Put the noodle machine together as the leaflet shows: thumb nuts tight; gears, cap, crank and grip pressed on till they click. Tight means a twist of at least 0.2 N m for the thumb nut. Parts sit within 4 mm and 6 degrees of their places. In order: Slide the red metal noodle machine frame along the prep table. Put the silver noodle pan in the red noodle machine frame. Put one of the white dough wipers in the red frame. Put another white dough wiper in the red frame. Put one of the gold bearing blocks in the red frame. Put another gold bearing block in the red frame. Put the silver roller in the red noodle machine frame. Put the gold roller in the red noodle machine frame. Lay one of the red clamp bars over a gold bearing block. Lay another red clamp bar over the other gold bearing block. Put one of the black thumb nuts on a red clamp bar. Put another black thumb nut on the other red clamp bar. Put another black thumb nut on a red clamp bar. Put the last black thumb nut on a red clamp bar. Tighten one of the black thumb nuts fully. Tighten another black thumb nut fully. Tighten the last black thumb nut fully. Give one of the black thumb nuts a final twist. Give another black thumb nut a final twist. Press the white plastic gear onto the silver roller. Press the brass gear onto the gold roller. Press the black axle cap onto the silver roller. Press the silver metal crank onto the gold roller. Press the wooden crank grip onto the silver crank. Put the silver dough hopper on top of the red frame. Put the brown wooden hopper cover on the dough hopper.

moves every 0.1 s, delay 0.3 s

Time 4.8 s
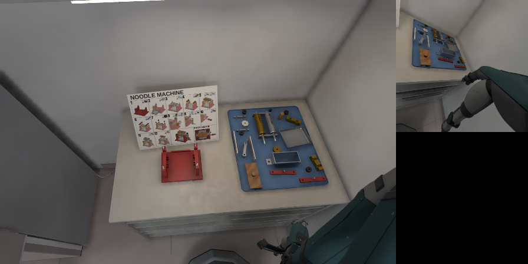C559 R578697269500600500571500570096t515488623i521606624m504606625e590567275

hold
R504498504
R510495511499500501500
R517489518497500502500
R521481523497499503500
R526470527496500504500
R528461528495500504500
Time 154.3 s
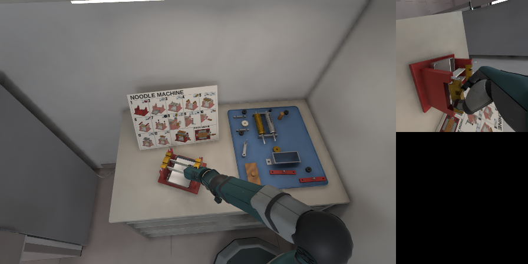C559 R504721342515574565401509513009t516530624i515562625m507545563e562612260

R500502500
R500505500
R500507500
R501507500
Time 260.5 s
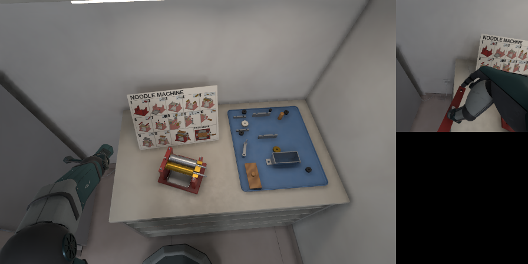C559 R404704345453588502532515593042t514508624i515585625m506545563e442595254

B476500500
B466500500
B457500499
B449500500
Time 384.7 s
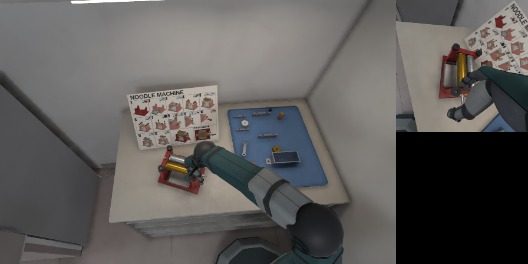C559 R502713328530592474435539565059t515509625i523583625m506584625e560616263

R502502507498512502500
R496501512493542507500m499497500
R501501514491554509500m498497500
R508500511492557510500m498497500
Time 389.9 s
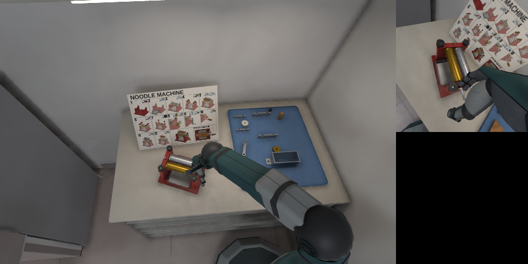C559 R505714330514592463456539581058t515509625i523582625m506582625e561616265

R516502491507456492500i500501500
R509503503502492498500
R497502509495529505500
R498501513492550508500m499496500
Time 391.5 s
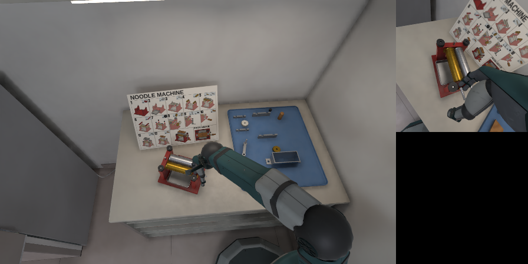C559 R505714330514592463456539581057t515509625i523582625m506582625e561616265

R516502491507456492500
R509502502502492498500
R498502509495529505500m500498500
R497501513492550509500m499496500
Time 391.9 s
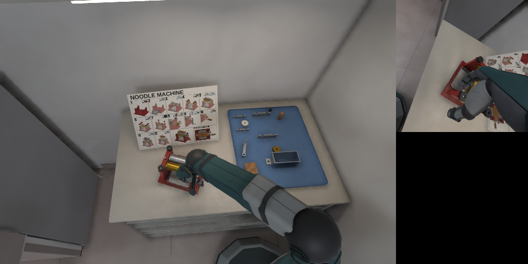C559 R503714323544590499414542530060t515509625i523584626m506585625e561614261

R505500514492556510500
R511499510492557510500m499496500
R513500506492556510500m499495499
R513500498492555510500m499495499
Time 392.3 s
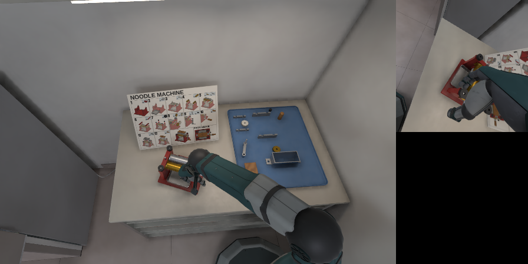C559 R503715326529592475434539565061t515509625i523584626m507587626e561615263

R515499492492550509500
R515495495495530505500i499494500m500501500
R513492502499509501500i498490500
R507494506500499499500i499492500
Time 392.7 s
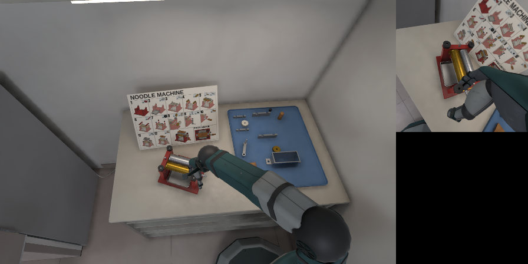C559 R505715326493590457483541590062t515509625i525590625m506583625e566613261

R503497504i500498500
Ri500501500
Ri500502500
Ri500502500
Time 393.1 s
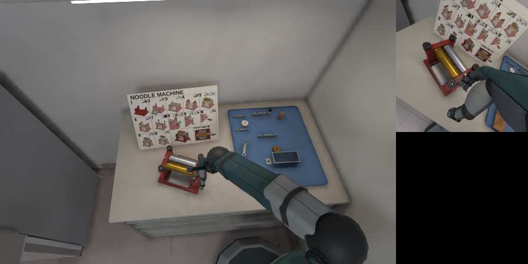C559 R509712326485589457496543590058t515509625i523582625m506584625e567612260

hold
R500496501501497500500
R499487502501492499500
R499482506503483496500
R498484513504471494500
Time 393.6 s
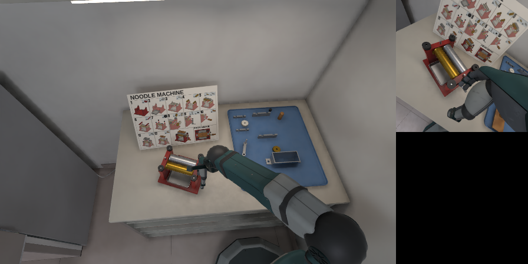C559 R509712326486589457495543590059t515509625i523584625m506584625e568612259

R498489518505463492500
R499492521506461492500
R501495521506461492500
R502499520506460492500
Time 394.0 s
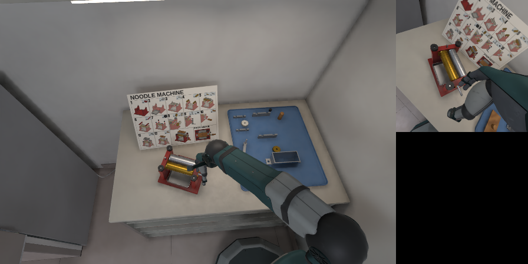C559 R509706330505591459470540587059t515509625i523584625m506584625e566613262

R502503520506460492500
R503506518506460492500
R503510514505466493500
R502513508503476495500
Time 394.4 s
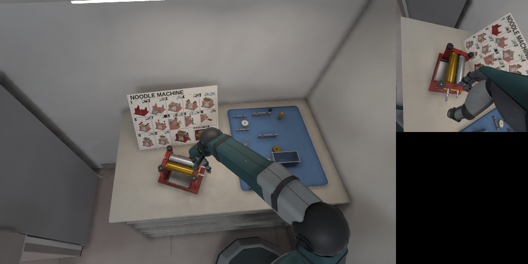C559 R511705340537591482428540557059t515509625i523584625m506584625e563616267

R501511503502486497500
R501506500
hold
R500500500
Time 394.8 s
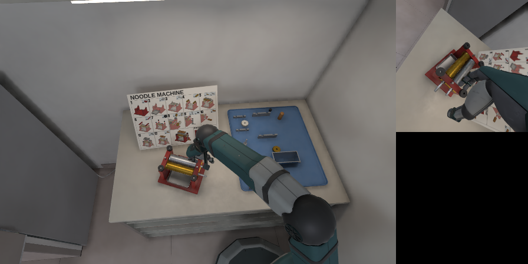C559 R512709345547588503415544529059t515509625i523584625m506584625e561618271

hold
R500504500500500500500
R500511500
R501513501
R503508505500501500500
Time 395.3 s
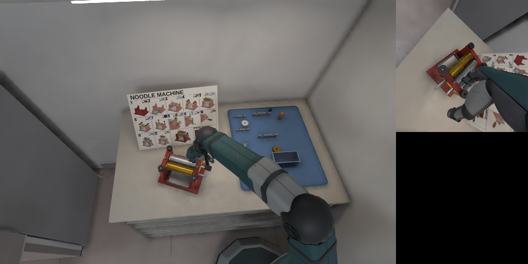C559 R512709345547588504415544529059t515509625i523584625m506584625e561619271

R502503509498513502500
R496501512496532506500
R496501516494547509500
R503501516494554511500m498501501
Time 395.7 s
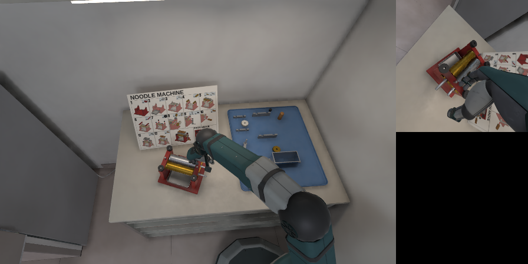C559 R513713346547588502415544530059t515509625i523584625m507584625e560620273

R512501511494556511500m498499501
R515500506494556511500m498497501
R514500500493555511500
R512501491493553511500
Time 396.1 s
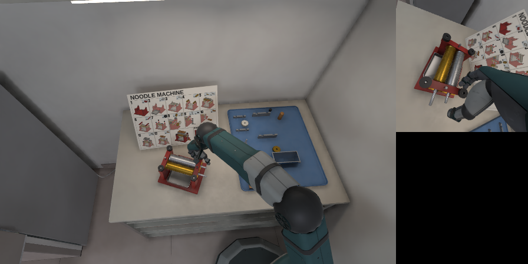C559 R511714350525592470445539574061t515509625i523584625m507587625e561622276

R511499494i499495501m501500500
R510498508501493498500
R499498516504462491500i499492500
R481499512506448489500i500497500
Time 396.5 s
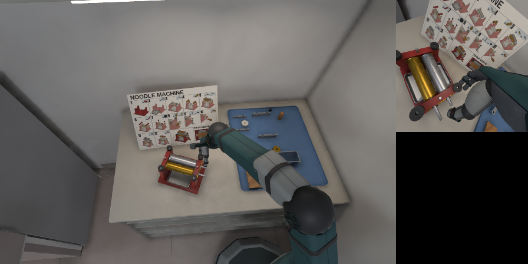C559 R514714349483589459503542590062t515509625i525590625m506584626e565618273

R472500496506443489500i500501500
R475500480507442489500i500502500
R491501476507444490500
R511502483507448490500
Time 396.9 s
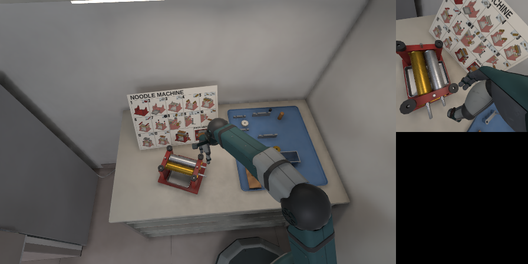C559 R512713353515592464460539583059t515509625i524582626m507584626e560623278

R515502495504472494500
R504501506498511502500
R498501512494541508500m499497499
R503501514493554510500m498496499
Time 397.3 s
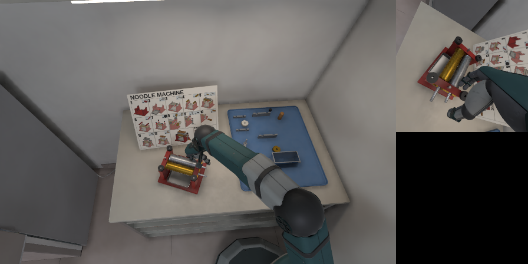C559 R512714347544590497418542538060t515509625i524584626m507586626e560620273

R510500510493556511500
R514500507493556511500m498495500
R514500500493555511500
R513501491493554511500m499496500
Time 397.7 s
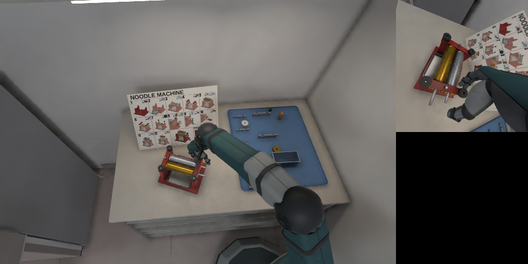C559 R511714350526592470445539574061t515509625i524584626m507588625e560622276

R512500494m501500500
R511499508501494498500i498492500m501502500
R499498517504463492500i499491500
R481499513505448489500i500496500
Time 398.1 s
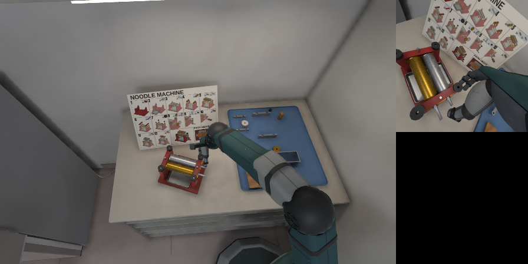C559 R514713349482589459504542590062t515509625i524590625m506582625e565618273

R472500497506443489500i500501500
R476500480507442489500
R492500475507444490500i500502500
R511502483507448490500
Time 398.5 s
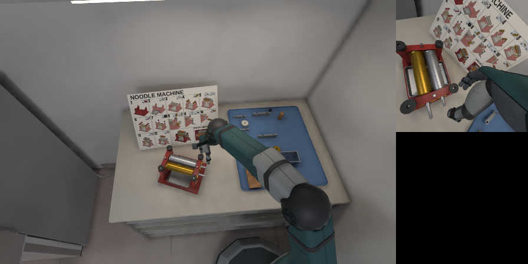C559 R512713353515592463460540583059t515509625i523582625m507584625e560623278

R514503496504473494500
R503502507498512502500
R498501512494541508500m499497500
R503500513493553510500
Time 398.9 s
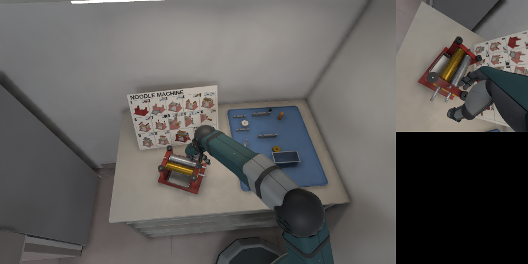C559 R512714347545589498417542538061t515509625i523584625m507587625e560620273

R510500510493556511500
R514500507493557511500m498495500
R514501501493555511500m498494500
R513501491494554511500m499495500
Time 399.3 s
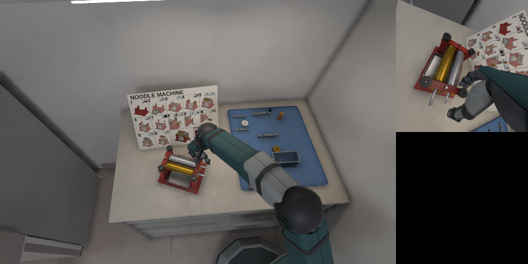C559 R511714350521592467451539578062t515509625i524584625m507588625e560622276

R512500494i499495500m500499500
R511499508500494498500i498492501m501502500
R499499517504463491500i499491500
R481499513505448489500i500496500
